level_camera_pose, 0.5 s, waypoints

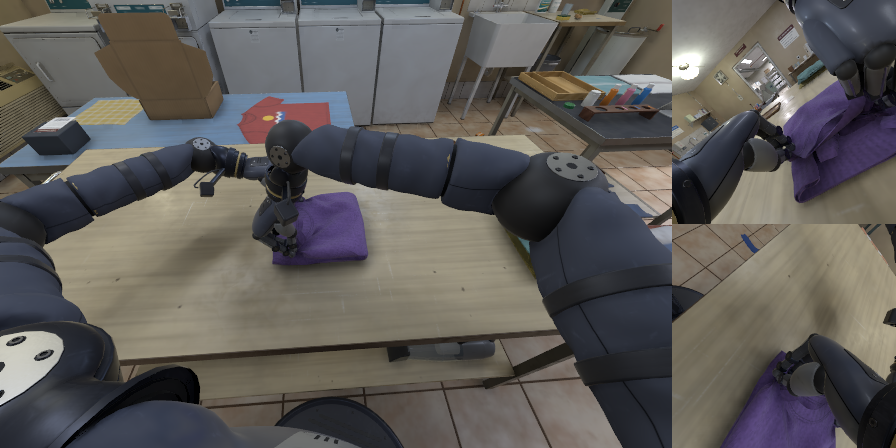R -90 412 304, 35 93 3, -93 36 -8, 0, tips 15 46 123, 24 50 125, 2 48 125, -10 43 56, -22 42 51. L -96 414 466, 50 86 4, -86 50 -8, 0, tips 15 -46 124, 25 -52 126, 6 -48 124, -10 -43 56, -22 -42 51. Base. Head 18 48. Camera 1309, 0 74 67, 100 0 0
R478603326535593503407536492000t500500500i500500500m500500500r500500500l500500500 L476603367550586504414550492000t500500500i500500500m500500500r500500500l500500500 B500500500 E500500

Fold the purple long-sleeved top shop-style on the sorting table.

R477604326t502515493i497491496m503492495r499499500 L476604367550587504414550492000t502484493i497510496m500506497r500500501l500500501
